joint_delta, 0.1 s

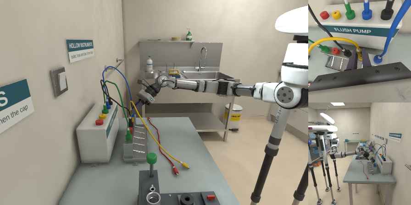R joints 80 77 -81 87 -86 50 -23, 856 -278 976, 72 30 -63, 38 -93 0, 14. Torso joints 668. Base. Camera 805 550 1325, -7 -94 -35, -100 7 1

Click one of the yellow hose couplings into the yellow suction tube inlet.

R501491495500496494495486 B500500500
